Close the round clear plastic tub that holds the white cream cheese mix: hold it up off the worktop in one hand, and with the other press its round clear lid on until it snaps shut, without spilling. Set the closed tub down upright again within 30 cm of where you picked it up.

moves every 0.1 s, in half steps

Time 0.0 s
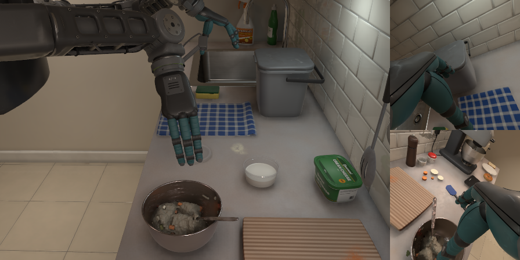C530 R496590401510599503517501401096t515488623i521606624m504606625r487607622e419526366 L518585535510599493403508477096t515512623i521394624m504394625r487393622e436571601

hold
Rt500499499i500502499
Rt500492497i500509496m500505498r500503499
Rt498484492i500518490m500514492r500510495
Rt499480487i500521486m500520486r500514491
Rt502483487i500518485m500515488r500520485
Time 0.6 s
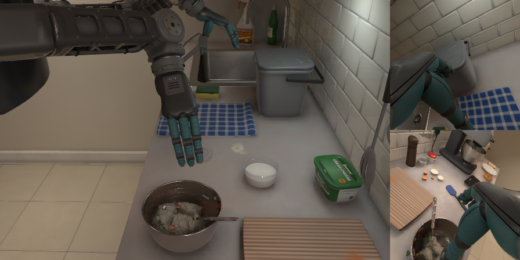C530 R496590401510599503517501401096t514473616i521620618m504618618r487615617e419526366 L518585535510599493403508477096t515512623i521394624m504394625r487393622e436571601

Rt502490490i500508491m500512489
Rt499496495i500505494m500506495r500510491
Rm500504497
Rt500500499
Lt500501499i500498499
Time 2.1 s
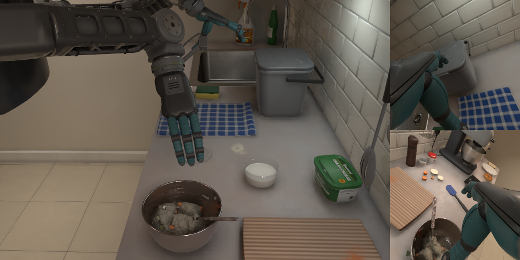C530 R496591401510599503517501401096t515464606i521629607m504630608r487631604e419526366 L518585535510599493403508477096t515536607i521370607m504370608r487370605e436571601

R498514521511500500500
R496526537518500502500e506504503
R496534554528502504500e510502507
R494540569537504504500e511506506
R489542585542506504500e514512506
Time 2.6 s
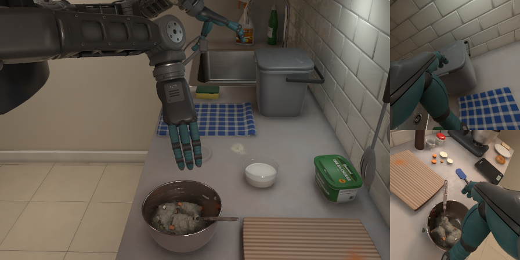C530 R495598414509597524515522404096t515464606i521629607m504630608r487631604e421528367 L518585535510599493403508477096t515536607i521370607m504369608r487369605e436570601

R484544600549510509500e515514508
R481540614556514510500e515514508
R478532625563520512500e517518506
R475522634567528516500e518520508
R476510638570534522500e520524509
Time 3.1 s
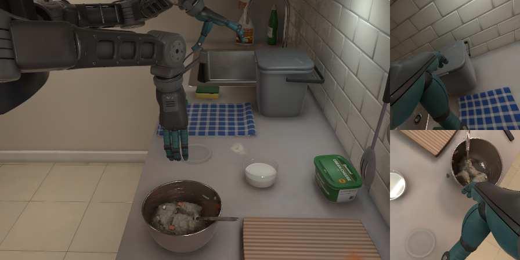C530 R489607447508572568496569428096t515464606i521629607m504630608r487631604e426532369 L518585535510599493403508477096t515536607i521370607m504369608r487369605e436570601

R480496637571542526500e520526509
R486484631574550532500e520528509
R498474623574556538500e520530509
R509468609571562543500e521532511
R521466593565566549500e520536509
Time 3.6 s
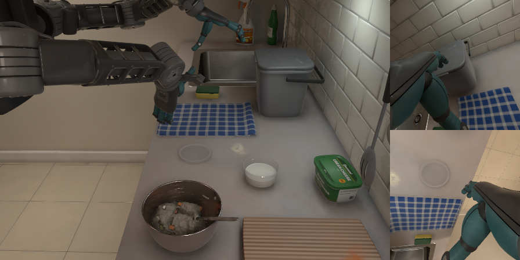C530 R489600483535523591450587497096t515464606i521629607m504630608r487631604e432539372 L518585535510599493403508477096t515536607i521370607m504369608r487369605e436570601

R533472573562570554500e519536512
R542482554558574558500e518534513
R548494534552574561500e517536512
R549512517546574564500
R547530500540574566500
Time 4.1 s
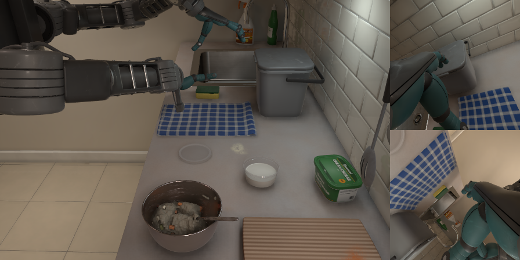C530 R502597495580517558440536572096t515464606i521629607m504630608r487631604e437548376 L518585535510599493403508477096t515536607i521370607m504369608r487369605e436571601

R539544488533572565500
R527558482528568562500e512538513
R516568476522564562500e510540510
R502572473517560559500e507536507
R492572471511556553500
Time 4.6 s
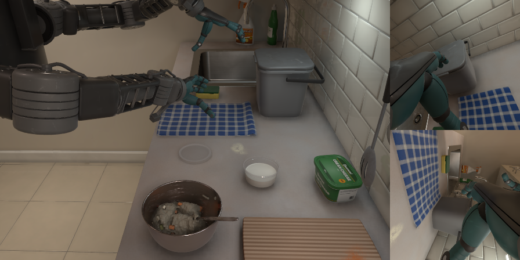C530 R508614488581558513490492599096t515464606i521629607m504630608r487631604e440557379 L518585535510599493403508477096t515536607i521370607m504369608r487369605e436571601

R482568473507548548500
R477564475504542543500
R474554478502536537500e504518507
R475544482502530531500e503518506
R478532488501522524500e503512506
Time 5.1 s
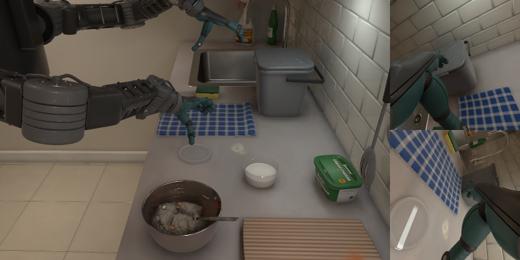C530 R501631481553584490531492595096t515464606i521629607m504630608r487631604e441562381 L518585535510599493403508477096t515536607i521370607m504369608r487369605e436571601

R483522491499516517500e503508506
R490512495498508510500e500506500
R497506497e500502500
hold
R500500500500500500500
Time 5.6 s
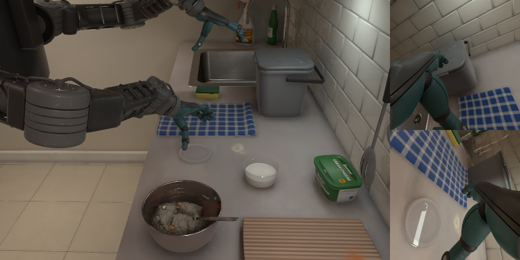C530 R498635479545588486538495592096t515464606i521629607m504630608r487631604e442564382 L518585535510599493403508477096t515536607i521370607m504369608r487369605e436571601

hold
Lt500497503i500505504m500505504r500505504
L501504499494500497500t500489509i500511509m500512509r500511509
L501510499486502494500t500490508i500504503m500502501r500506505
L501516499476502492500t500500501i500503502m500502502
L502518496469502488500t500501500i500504503m500504503r500503502
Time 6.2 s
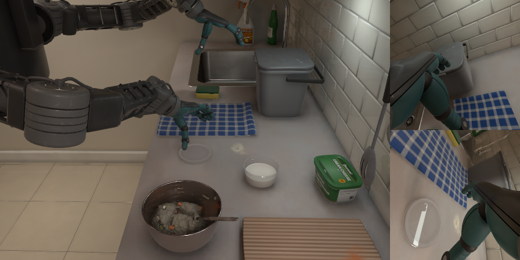C530 R498634480545588486538495592096t515464606i521629607m504630608r487631604e442564382 L519587534513598483403509477096t515527614i521377612m504375612r487377611e433573604

L503522494468502486500t500501500i500504504m500504504
L502522496465502486500t500497501i500504503m500505504
L503522497465504486500t500496502
L503524494465504486500t500495502i500504501m500501500
L503524494465502486500t500483508i500512505m500506501
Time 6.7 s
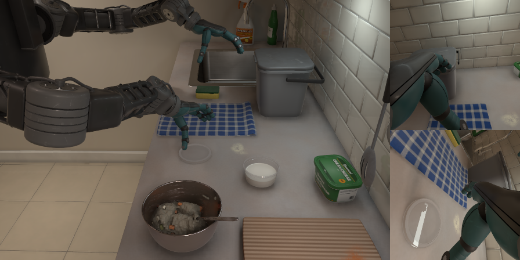C530 R498634480545588486538495592096t515464606i521629607m504630608r487631604e442563382 L520592532524585453404514476096t515526615i521382616m504381617r487380613e422579611

L503522494465502486500t500499500i500499500m500500501
L504524496466502488500t500491504i500505503m500505502
L504524496466502488500t500508496i500493497m500497500
L503524494466502485500
L503526494466502485500
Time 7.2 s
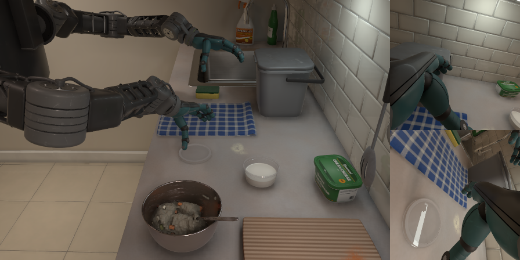C530 R498634480545588486538495592096t515464606i521629607m504630608r487631604e442563382 L521597529532563429405517473096t515522617i521384618m504382618r487380614e413585615

L503526494465504486500
L503526494465504486500t500501500
L504530493468502486500
L504536493471502489500
L505562490480502494500
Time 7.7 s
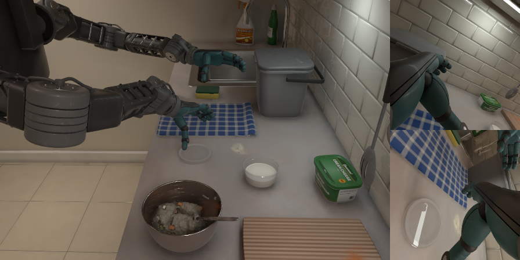C530 R498635479545588486538495592096t515464606i521629607m504630608r487631604e442563382 L522604527535534413407520470096t515525616i521382616m504381618r487380614e407597612

L506588489
L506604489
L505604490
L503586494
L502562496
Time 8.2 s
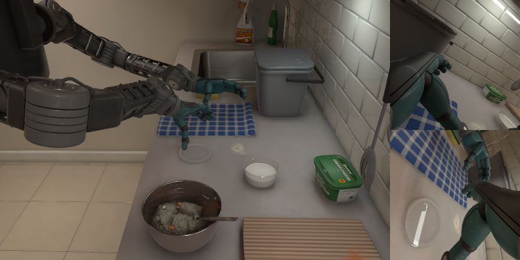C530 R498635479545588486538495592096t515464606i521629607m504630608r487631604e442563382 L523629525535531412407520469096t515525616i521382616m504381618r487380614e406610603

L501532499
L501512499
hold
hold
R486512502t500503504i500496504m500495504r500495505
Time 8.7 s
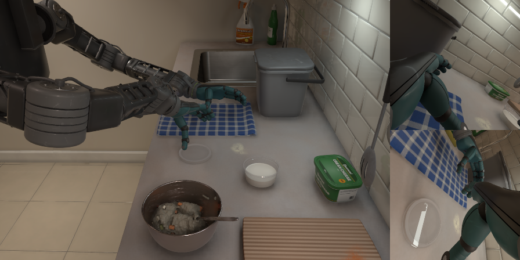C530 R498634480545588486538495592096t515464606i521629607m504630608r487631604e442564382 L524634524536531412407520469096t515525616i521382616m504381618r487380614e406612602

R474526505t500511510i500488510m500488510r500488510
R472542505m500488510
R479548504t500510507m500490508
R487542501t500506503i500495503r500496503
R496530501t500505502i500494502m500498500r500497502
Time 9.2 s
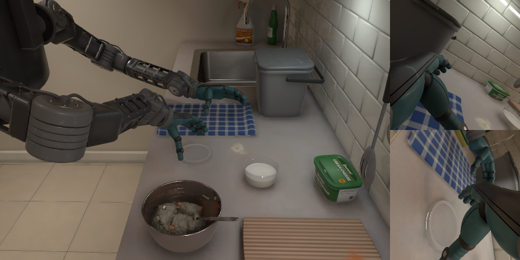C530 R493644480545588486539495592096t515476617i521617617m504617619r487619614e441571382 L524634524536531412407520469096t515525616i521382616m504381618r487380614e406612602

R500516500t500495496i500498501m500499500
Rt500497499i500500501r500499501
Rt500499500
hold
R500502500t500510504i500494502m500497501
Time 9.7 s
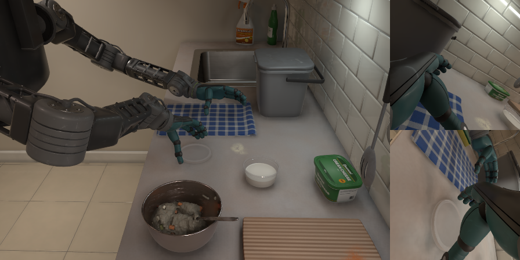C530 R493647481545588486538495592096t515477617i521616619m504616619r488617616e441573382 L524634524536531412407520469096t515525616i521382616m504381618r487380614e406612602

R500506500t499500500i500499500m500500501
R500508500t499500500i500501499m500501500
R500510500t500497499
R500512500
R500512500
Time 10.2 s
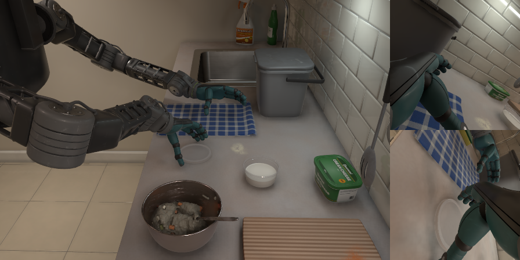C530 R493649480545588486538495592096t515478618i521615618m504616620r488617616e441574383 L524634524536531412407520469096t515525616i521382616m504381618r487380614e406612602

R500512500
R500512500
R500500500
hold
Rt501501500
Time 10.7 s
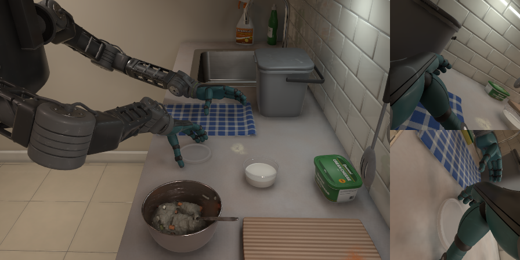C530 R493650481545588486539495592096t515478618i521616618m504616620r488617616e441575383 L524634524536531412407520469096t515525616i521382616m504381618r487380614e406612602

hold
hold
hold
Rm500498501r500499501
R507502504t500511506i500489506m500488505r500488506
R514502506
